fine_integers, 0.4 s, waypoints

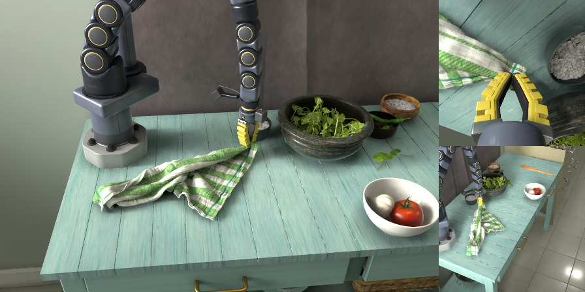R 279 205 52, 0 0 -100, 1 100 0, 0. Camera 792 -528 669, -52 62 -58, 77 64 0
27892,20465,5236,-85,-31374,-60,0

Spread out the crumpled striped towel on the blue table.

29904,21545,2507,-80,-31448,-150,3400
